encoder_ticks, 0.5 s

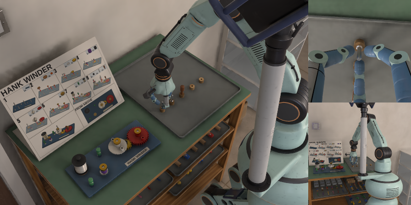R joints -23 26 117 -7 30 53, 376 170 53, -1 0 -100, 91 -41 -1, 19, tips 0 -18 146, 15 9 146, -16 9 146. Torso joints 252. Base. Camera -310 821 1162, 49 -43 -76, -66 -75 0
1786,2339,3374,1968,2394,2653,19,0,-18,146,15,9,146,-16,9,146,252,0,0,2048

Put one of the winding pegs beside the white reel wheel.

1786,2338,3374,1968,2394,2653,0,0,-7,147,6,3,147,-8,5,147,252,0,0,2048
